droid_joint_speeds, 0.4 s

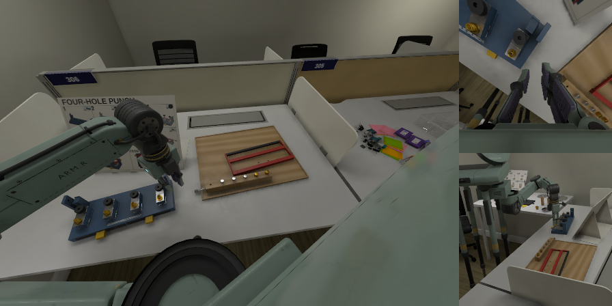R joints -66 102 72 136 -112 -93 86, 539 -24 110, 0 0 -100, 38 -93 0, 23. Torso joints 565. Base. Head -32 48. Camera 223 -42 542, 57 -36 -74, -53 -85 0

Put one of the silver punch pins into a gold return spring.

[0.10, 0.11, 0.19, 0.05, 0.06, 0.20, -0.78, 0.80, 0.000, 0.000, 0.000, 0.000, 0.00, 0.00]
